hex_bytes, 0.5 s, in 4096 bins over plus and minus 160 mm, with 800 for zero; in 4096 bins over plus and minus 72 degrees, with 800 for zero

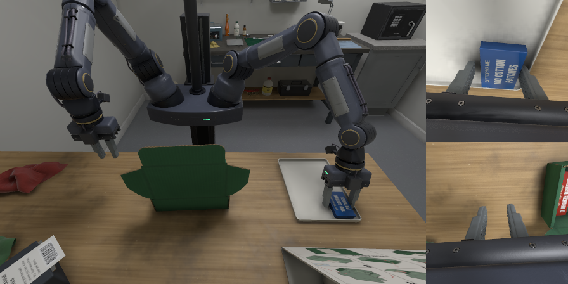R -328 401 417, 0 100 0, 100 0 3, 30. L 377 543 327, -1 94 -34, 100 0 -4, 65. Base. Camera 1422, -2 65 76, 100 2 0

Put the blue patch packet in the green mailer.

800800800800800800BAC8008008008028057FE783800800800
